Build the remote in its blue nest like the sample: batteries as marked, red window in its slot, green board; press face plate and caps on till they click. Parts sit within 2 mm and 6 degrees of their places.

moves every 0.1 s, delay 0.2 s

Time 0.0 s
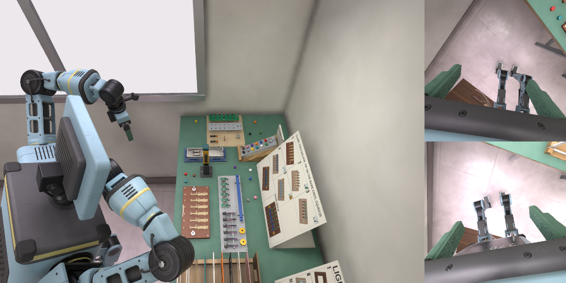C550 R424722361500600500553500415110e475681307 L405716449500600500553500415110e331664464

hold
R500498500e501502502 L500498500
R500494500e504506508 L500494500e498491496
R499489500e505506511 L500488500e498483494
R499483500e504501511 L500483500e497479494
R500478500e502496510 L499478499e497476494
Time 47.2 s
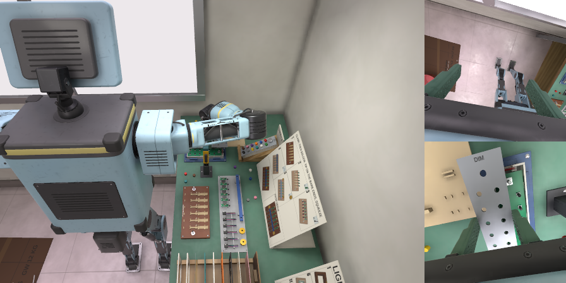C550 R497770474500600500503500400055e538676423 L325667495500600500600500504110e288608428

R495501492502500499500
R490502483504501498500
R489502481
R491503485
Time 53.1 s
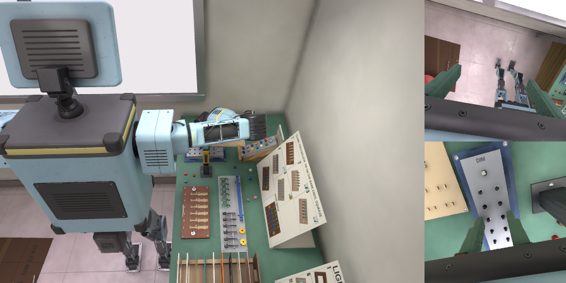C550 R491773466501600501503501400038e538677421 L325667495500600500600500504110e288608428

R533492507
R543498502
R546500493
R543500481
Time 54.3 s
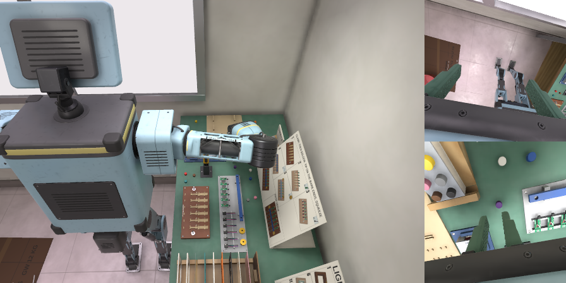C550 R530772446500600500503500400024e541670387 L325667494500600500600500504110e288608428

hold
hold
R499508501
R498516502500500501500
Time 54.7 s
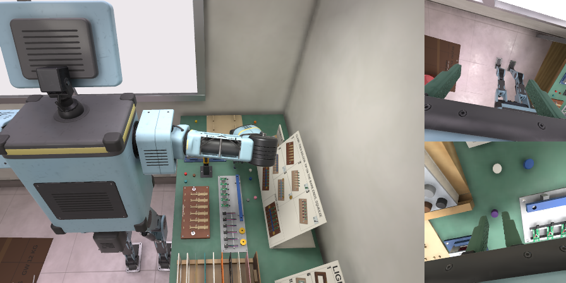C550 R530775445500600500503500400024e541670388 L325667495500600500600500504110e288608428

R498517501
R499514501500500500500
R500508500
R500504500
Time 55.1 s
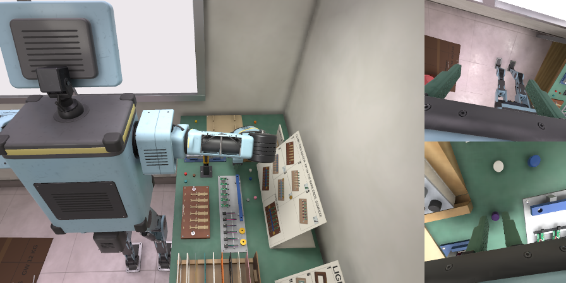C550 R529781446500600500503500400024e542672394 L325667495500600500600500504110e288608428

R500503500
R500502500
R500502500
R499502500
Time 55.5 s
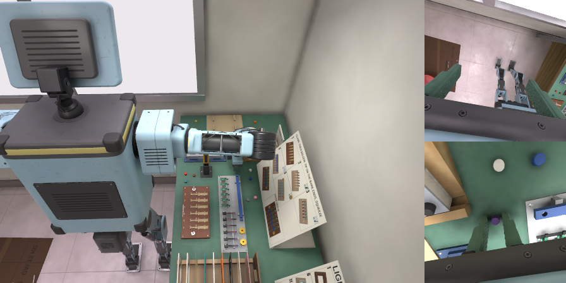C550 R530783446500600500503500400024e542672395 L325667494500600500600500504110e288608428

R500502500
hold
hold
R500502500500500500476
hold
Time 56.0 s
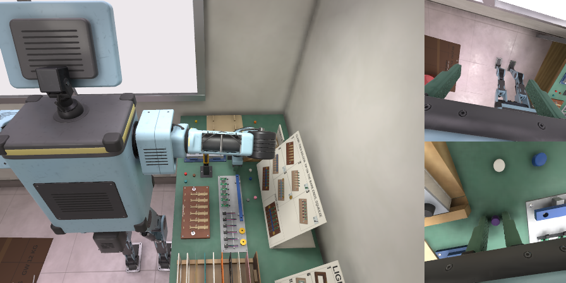C550 R529783446500600500503500400023e542672396 L325668495500600500600500504110e288608428

hold
hold
R500501500
R500495500
R500487500
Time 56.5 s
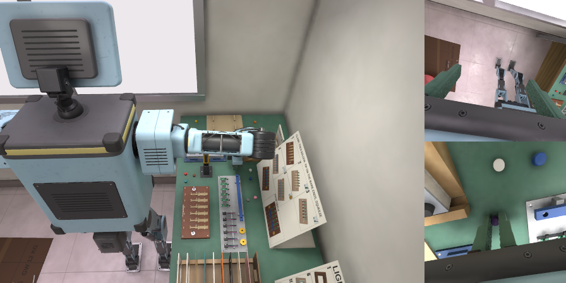C550 R529783446500600500503500400013e542672396 L325668495500600500600500504110e288608428

R497474503
R493466508
R484469517
R474476527
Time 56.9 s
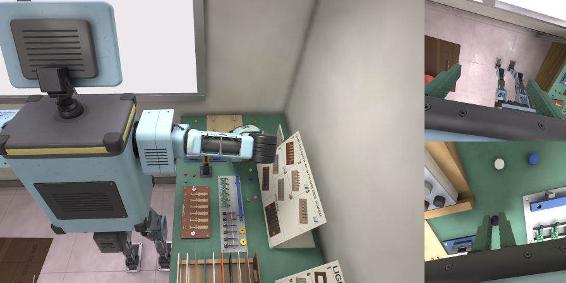C550 R527771448500600500503500400013e541670390 L325667494500600500600500504110e288608428

R468486534
R465494537
R463499535
R461500531
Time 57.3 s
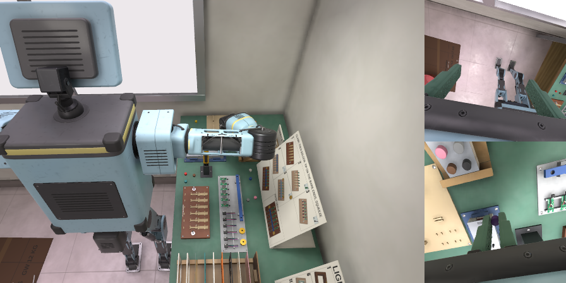C550 R513766463500600500503500400013e542672401 L325668495500600500600500504110e288608428

R456501522
R453501512
R456501502501500501500e493504528
R463503496
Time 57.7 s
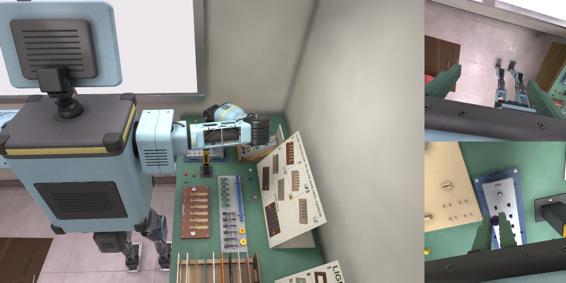C550 R496766471500600500503500400013e539676419 L325667495500600500600500504110e288608428

R475505495
R486507496
R493505498
hold
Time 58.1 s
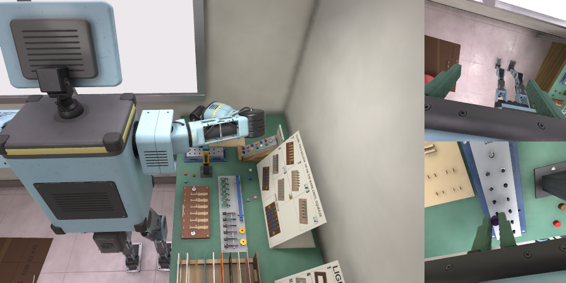C550 R484768469500600500503500400013e537677426 L325667495500600500600500504110e288608428

R500500500
hold
hold
R500506500
R500511500
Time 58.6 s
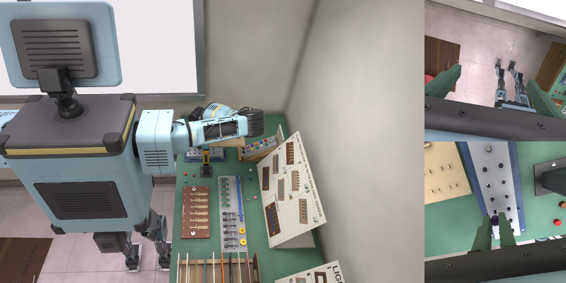C550 R484768469500600500503500400013e537677426 L325667495500600500600500504110e288608428

R500511500
R500509500
R500507500
R500506500
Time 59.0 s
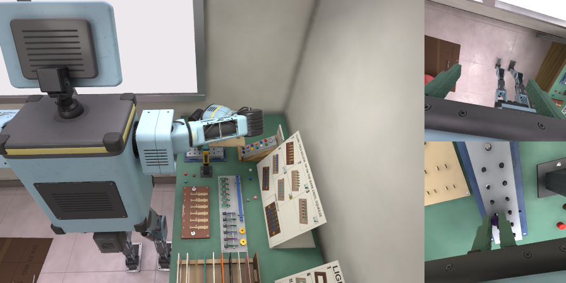C550 R484773469500600500503500400013e536679428 L325667495500600500600500504110e288608428

R500506500
R500507500
R500506500
R500505500
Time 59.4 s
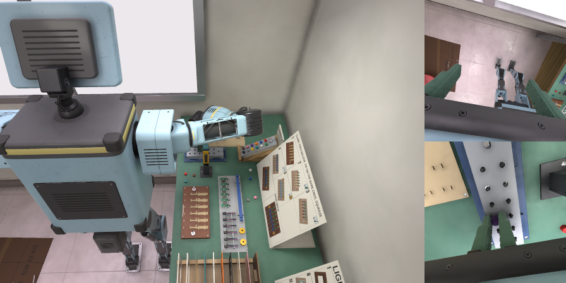C550 R484775469500600500503500400013e535680429 L325667494500600500600500504110e288608428

R500503500
R500501500499500500500
R500500500
hold
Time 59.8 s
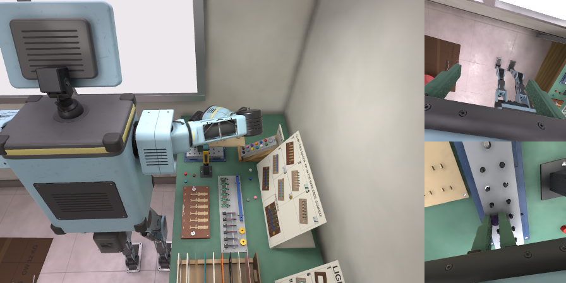C550 R484775469500600500503500400013e535680429 L325668495500600500600500504110e288608428

hold
hold
R500500500500500500511
hold
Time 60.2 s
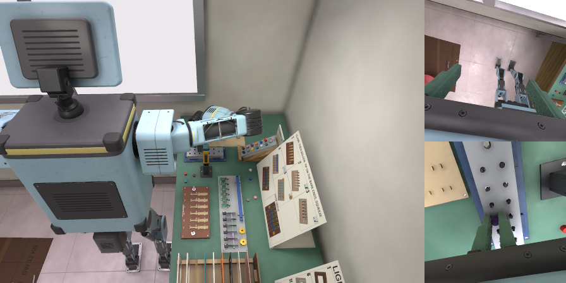C550 R484775469500600500503500400013e535680429 L325667494500600500600500504110e288608428

hold
hold
R500499500
R500491500
R504483500
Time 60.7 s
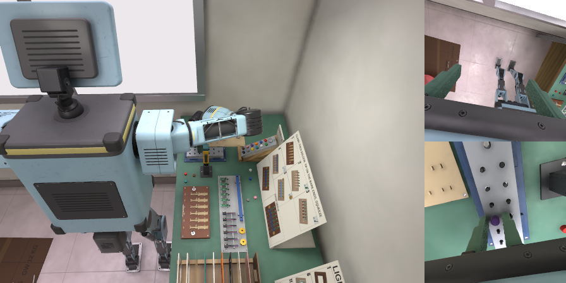C550 R484775469500600500503500400024e535680429 L325667495500600500600500504110e288608428

R520484499
R537491497
R548496494
R552499491
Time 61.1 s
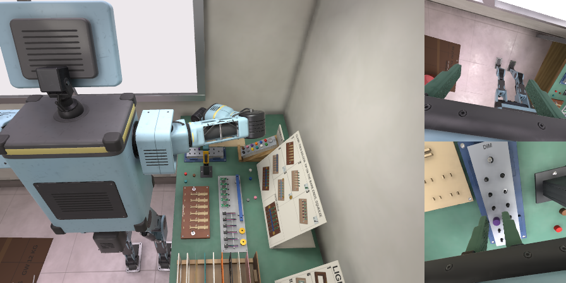C550 R492769468500600500503500400024e539677421 L325667495500600500600500504110e288608428

R550500484
R547500477
R543500469
R541500464e499493456
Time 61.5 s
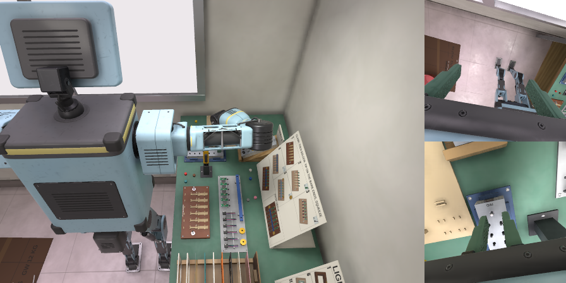C550 R514769462500600500503500400024e542673404 L325668495500600500600500504110e288608428

R539500462e497492455
R537501462e495492460
R537501462e493492463
R537503461
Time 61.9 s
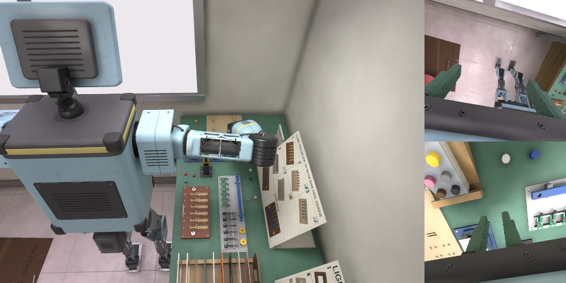C550 R531769446500600500503500400024e541669385 L325667494500600500600500504110e288608428

R534505466
R528508472
R518512481
R509513491
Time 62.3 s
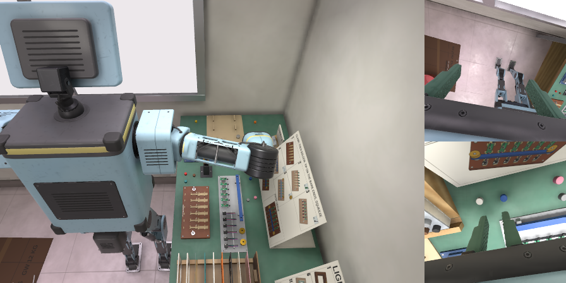C550 R546771431499600500503500400024e538666374 L325667494500600500600500504110e287608428

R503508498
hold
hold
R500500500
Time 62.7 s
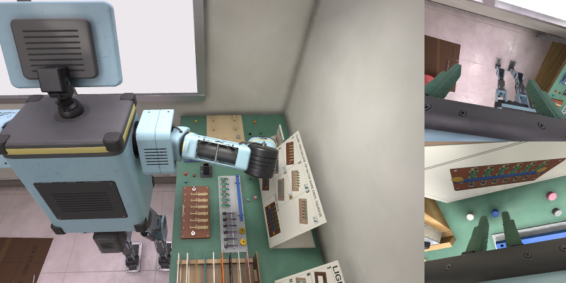C550 R548775429499600500503500400024e538666375 L325668495500600500600500504110e287608428

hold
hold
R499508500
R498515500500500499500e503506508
